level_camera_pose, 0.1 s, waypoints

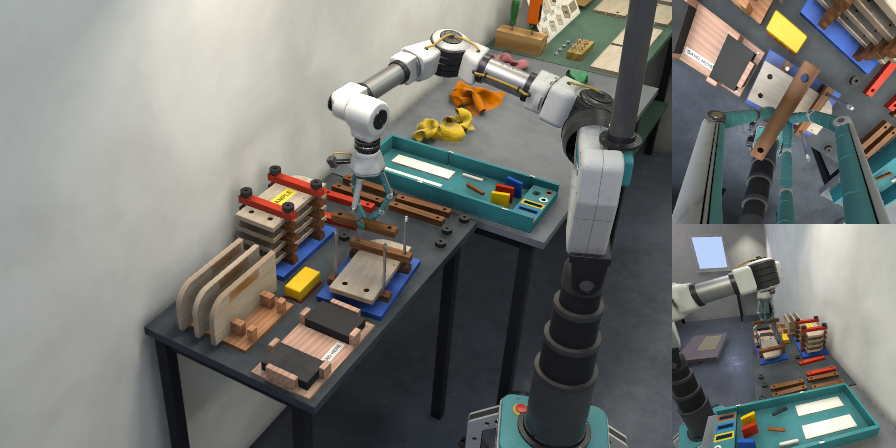R 72 1220 1770, 0 100 0, 45 0 89, 17, tips 0 -22 198, 6 10 196, -6 10 196. Base. Camera 1437, 0 57 82, 100 0 0
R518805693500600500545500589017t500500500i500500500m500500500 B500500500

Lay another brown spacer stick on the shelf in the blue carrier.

R517806689500600500546500589003t500520494i490488495m511488494 B500501500
